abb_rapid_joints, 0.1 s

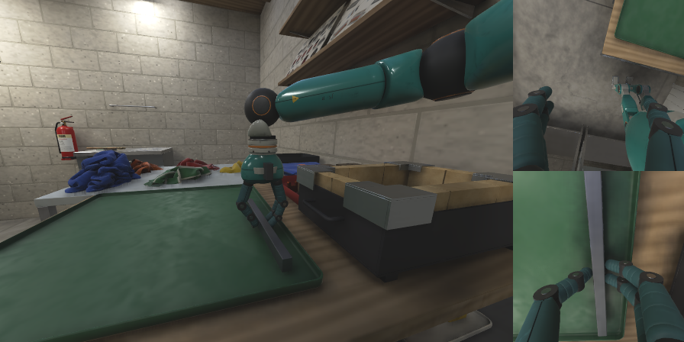R joints 91 63 -75 101 -93 81 -21, 499 -205 28, 0 0 -100, -18 -98 0, 17, tips 0 -17 146, 12 18 146, -12 16 147. L joints 112 114 -60 125 -56 107 -46, 301 364 303, 0 0 -100, 0 -100 0, 126, tips 0 75 145, 12 -74 147, -12 -74 147. Torso joints 438. Base. Head -26 12. Camera 188 -40 210, 88 -43 -20, -43 -90 0
T_ROB_R: MoveAbsJ [90.6,63.3,-75.2,101.1,-93.0,80.5,-21.4], vmax, fine, tool0;
T_ROB_R: g_MoveTo 17.2;
T_ROB_R: Set_thumb [0.0,-17.4,145.6];
T_ROB_R: Set_index [11.5,17.7,146.3];
T_ROB_R: Set_middle [-11.5,16.0,147.2];
T_ROB_L: MoveAbsJ [112.0,113.7,-59.7,124.7,-55.6,107.2,-46.0], vmax, fine, tool0;
T_ROB_L: g_MoveTo 126.1;
T_ROB_L: Set_thumb [0.0,75.1,145.4];
T_ROB_L: Set_index [11.5,-74.1,146.5];
T_ROB_L: Set_middle [-11.5,-74.1,146.5];
Set_torso [437.6];
Set_base [0.0,0.0,0.0];
Set_head [-25.7,11.5];

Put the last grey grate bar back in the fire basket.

T_ROB_R: g_MoveTo 10.3;
T_ROB_R: Set_thumb [0.0,-13.7,145.6];
T_ROB_R: Set_index [11.5,13.1,146.4];
T_ROB_R: Set_middle [-11.5,15.0,146.2];
Set_head [-25.6,11.5];
